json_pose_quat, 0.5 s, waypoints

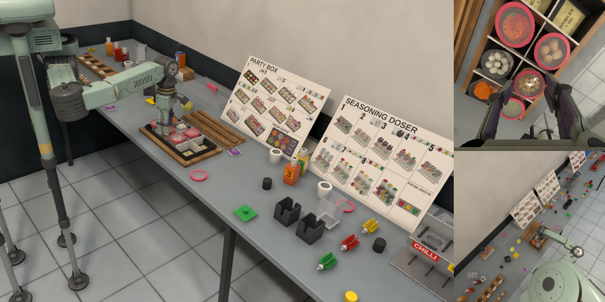R 535 -260 64, 0 0 -100, -71 -70 0, 57. Base. Camera 63 -1466 819, 44 71 -55, 87 -49 7
{"arm": {"position": [0.535, -0.260, 0.064], "rotation": [0.001, -0.922, 0.387, 0.000], "gripper": 0.057}, "base": [0.000, 0.000, 0.000]}

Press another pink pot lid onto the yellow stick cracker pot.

{"arm": {"position": [0.536, -0.260, 0.052], "gripper": 0.039}}
